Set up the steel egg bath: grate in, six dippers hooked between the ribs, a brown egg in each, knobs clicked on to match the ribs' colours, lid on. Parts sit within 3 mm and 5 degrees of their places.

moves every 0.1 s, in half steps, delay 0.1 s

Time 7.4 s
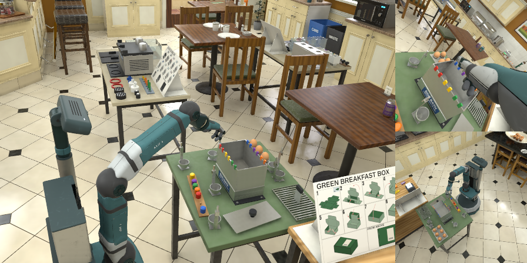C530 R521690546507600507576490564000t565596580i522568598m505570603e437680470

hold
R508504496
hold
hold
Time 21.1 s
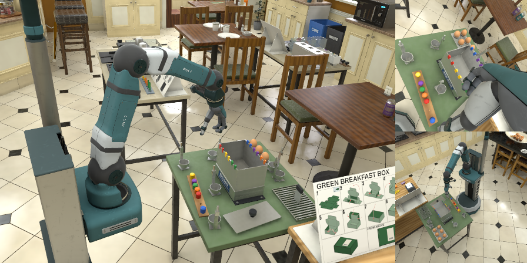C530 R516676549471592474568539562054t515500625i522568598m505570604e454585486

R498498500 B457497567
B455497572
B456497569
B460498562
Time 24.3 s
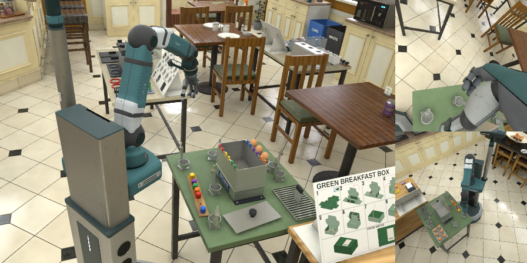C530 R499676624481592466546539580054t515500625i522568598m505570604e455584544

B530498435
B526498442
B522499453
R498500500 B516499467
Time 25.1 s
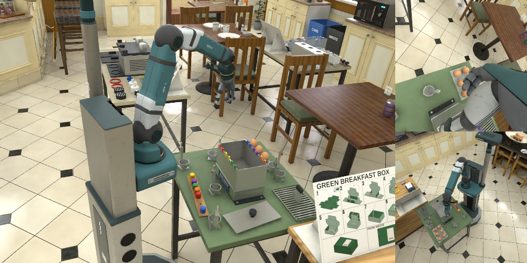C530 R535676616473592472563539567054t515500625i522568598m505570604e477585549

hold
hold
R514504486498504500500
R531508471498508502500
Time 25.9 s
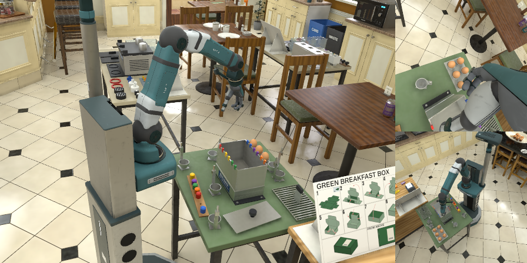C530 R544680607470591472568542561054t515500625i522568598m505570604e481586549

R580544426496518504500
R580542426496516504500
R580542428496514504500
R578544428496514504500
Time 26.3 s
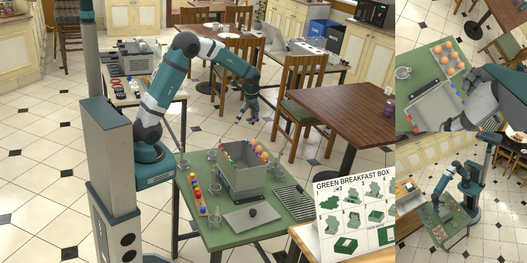C530 R562690591462588473574547549054t515500625i522568598m505570604e492590549

R578544426496514504500
R578544426496514504500
R578544428498512504500
R578544428498512504500
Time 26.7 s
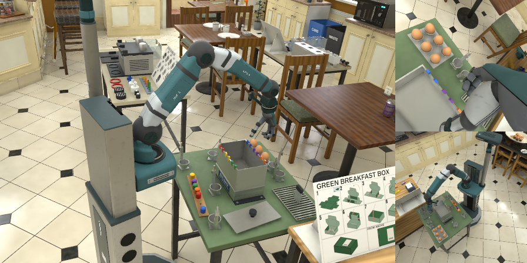C530 R578699577456586475576551540054t515500625i522568598m505570604e506597548

R576544428498512506500
R576544428498510506500
R576544430498510504500
R576544430498508504500
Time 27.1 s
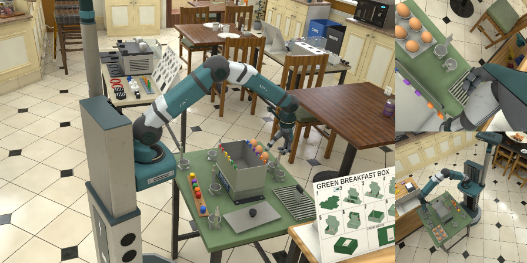C530 R594708562450583477577555533054t515500625i522568598m505570604e520608544

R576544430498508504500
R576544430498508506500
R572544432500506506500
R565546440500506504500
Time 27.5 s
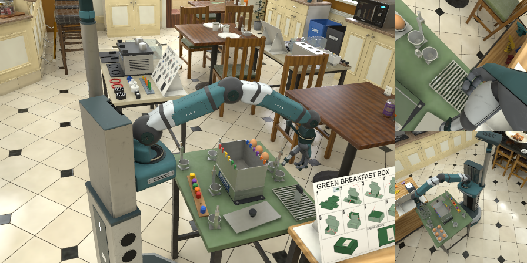C530 R608716550445581479576558528054t515500625i522568598m505570604e533626539

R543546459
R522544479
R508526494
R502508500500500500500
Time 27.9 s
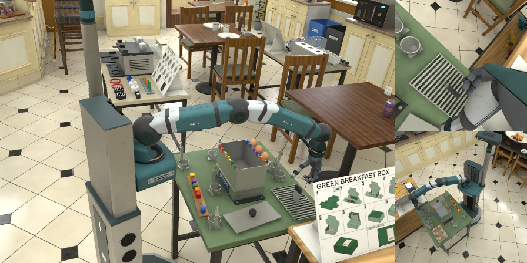C530 R618726541443580481576560526054t515500625i522568598m505570604e541644535

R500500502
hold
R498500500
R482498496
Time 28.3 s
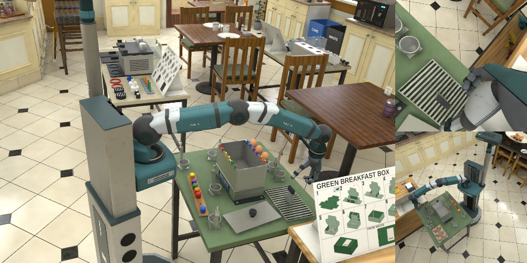C530 R618727541443580481575561526054t515500625i522568598m505570604e541646535

R466500493
R458506491500502500500
R464512493
R478510495
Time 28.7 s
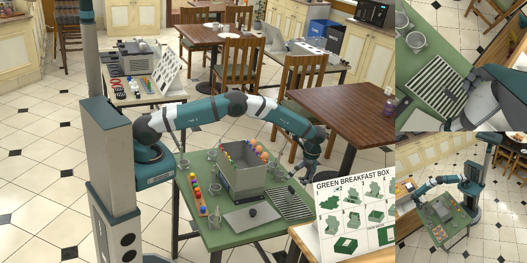C530 R611728539443580481576560525054t515500625i522568598m505570604e539637534

R492504498
hold
hold
hold
R498516498500502500500
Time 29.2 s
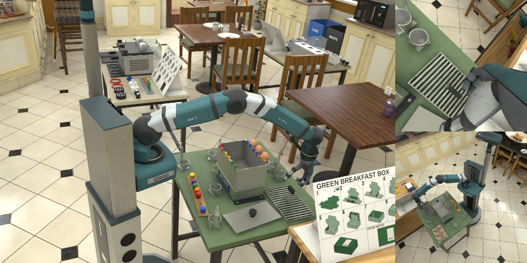C530 R609729539443580481576560525054t515500625i522568598m505570604e538634534

R498532498
R498542498500502500500
R500542498
R500536498
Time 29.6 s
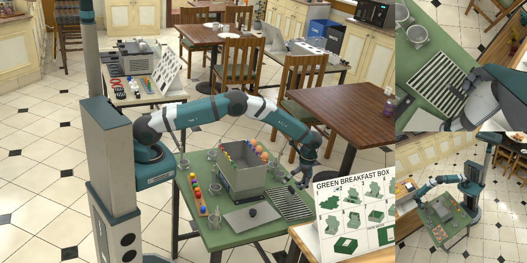C530 R609734539442580482576561524054t515500625i522568598m505570604e539636534

R500526500
R500514500
R498506500
hold
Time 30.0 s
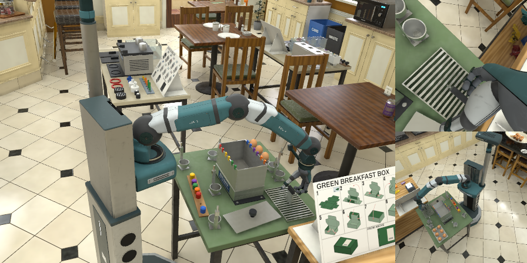C530 R609740539442580482576560524054t515500625i522568598m505570604e540640534

hold
Rt500509500
Rt499519500
Rt496516501
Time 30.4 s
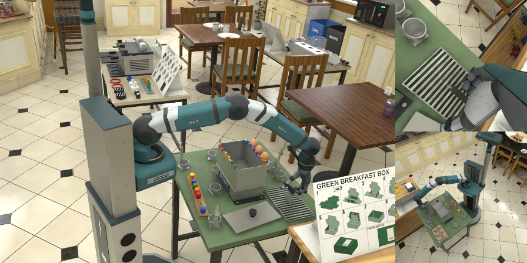C530 R609740539442580482576560524049t515505625i522568598m505570604e540640534

Rt498518499
Rt501519497
Rt503519496
Rt503518495
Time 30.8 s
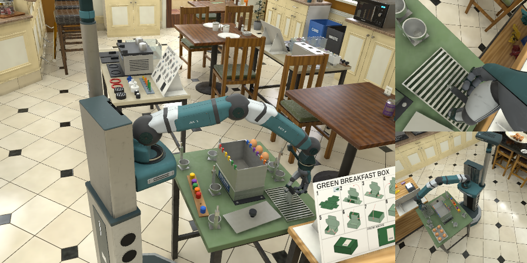C530 R609740539442580482576560524025t514529624i522568598m505570604e540640534

Rt503517494
Rt503517493
Rt503514494
Rt503514492
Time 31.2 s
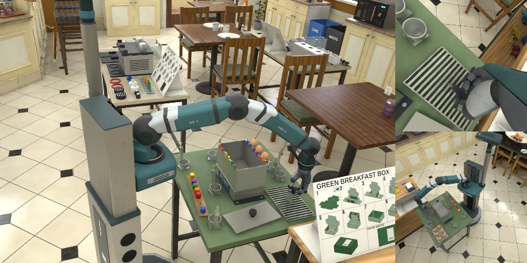C530 R609740539442580482576560524007t517547618i522568598m505570603e540640534

Rt502514492
R500498500
R500488500
R502472500
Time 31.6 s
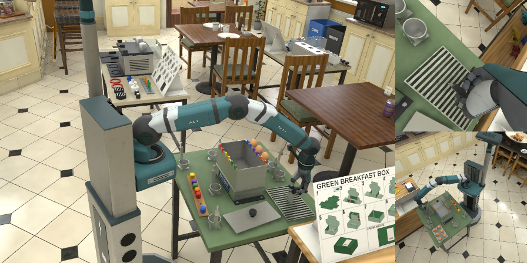C530 R609740538442580482576560524005t518551617i522569598m505572603e540639534

R502444500t502512493
R500416500
R500398500
R500388500
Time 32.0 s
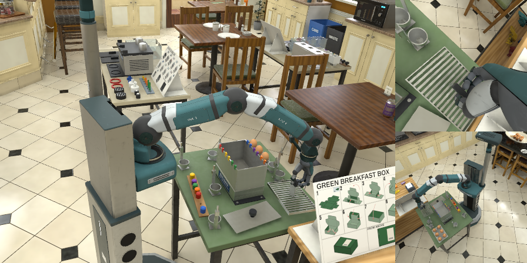C530 R609727538443580482576560524005t518551617i522570598m505572604e537633533

R500384500
R500382500
R498382502
R492390506
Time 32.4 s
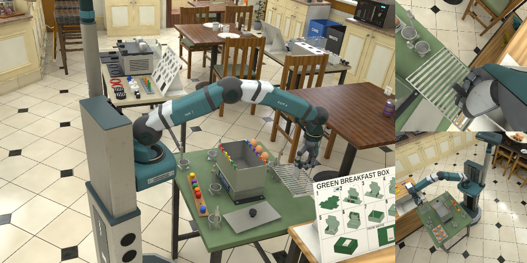C530 R609703538443580482576560524005t518551617i522570598m505572604e532623533

R463416523500502498500
R431446540
R409474554500502496500
R403492558500502496500
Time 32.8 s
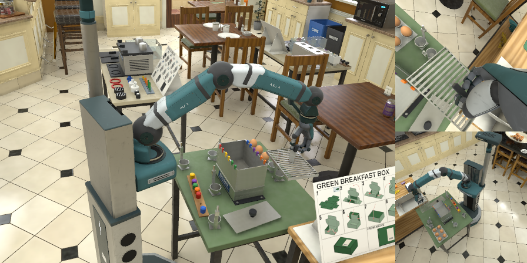C530 R602688543444581483577559523005t518551617i522570598m505572604e523610535

R401502560502502496500
R401502560502500496500
R401502560502498496500
R401502558502498496500
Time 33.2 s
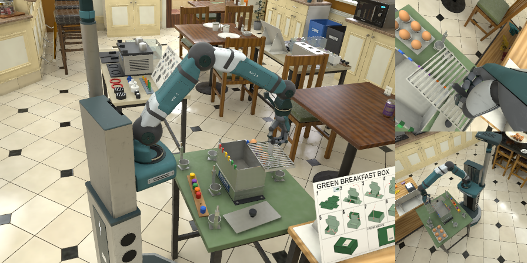C530 R581688555446583484579556523005t518551617i522570598m505572604e506596538

R403502558502496496500
R409502556502496496500
R429504544502496498500
R453508529
